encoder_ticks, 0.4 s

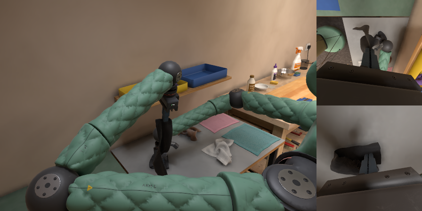R joints 83 12 -101 89 82 -77 19, 746 154 18, 1 1 -100, -87 50 0, 1. L joints 102 59 -74 131 101 -102 -32, 571 240 433, 21 0 -98, 95 -25 20, 2. Torso joints 648. Camera -49 678 856, 75 -50 -43, -57 -82 -6
2989,2185,903,3060,2982,1170,2259,1,3212,2724,1211,3542,3194,884,1688,2,648

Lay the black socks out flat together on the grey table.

2996,2186,912,3066,2992,1158,2259,0,3212,2724,1212,3542,3194,884,1687,0,648
